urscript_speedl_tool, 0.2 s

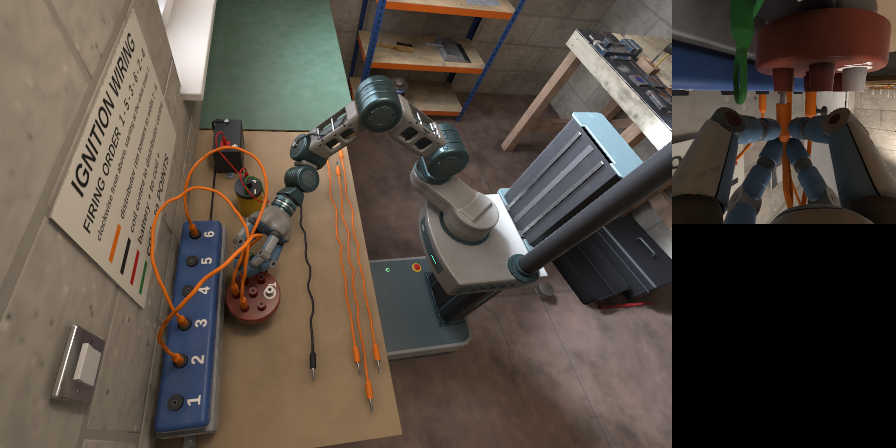R -115 735 349, -45 26 -86, 54 -68 -49, 12, tips 0 -18 155, 19 0 156, 0 13 157, -12 0 158. Base. Camera 1715, 11 83 55, 99 -14 0

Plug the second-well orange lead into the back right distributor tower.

speedl(in_tool([0.023, -0.023, 0.010, 0.05, 0.02, 0.01]), a=5)
rq_move(255)
set_thumb([0.000, 0.024, -0.019])
set_index([-0.029, 0.000, -0.033])
set_middle([0.000, -0.028, -0.035])
set_ring([0.028, 0.000, -0.040])
set_base([0.000, 0.000, 0.00])
